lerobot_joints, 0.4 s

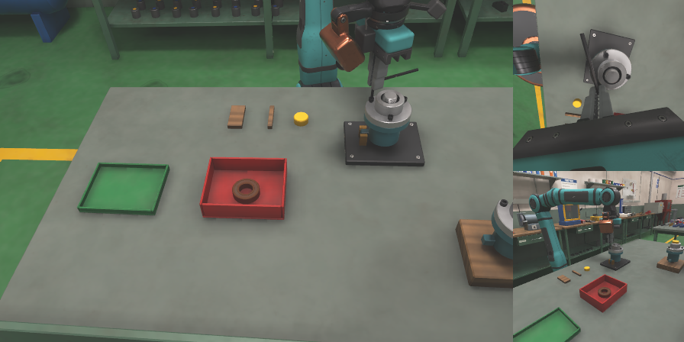R joints -17 -18 111 0 86 79, 458 121 146, 0 -1 -100, 88 48 0, 4. Camera 1178 55 662, -67 -16 -73, -16 98 -7
{"j1.pos": -17.3, "j2.pos": -17.6, "j3.pos": 111.2, "j4.pos": -0.5, "j5.pos": 86.1, "j6.pos": 78.8, "grip.pos": 4}

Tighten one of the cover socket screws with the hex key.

{"j1.pos": -16.8, "j2.pos": -18.0, "j3.pos": 111.6, "j4.pos": -0.2, "j5.pos": 85.9, "j6.pos": 21.1, "grip.pos": 0}
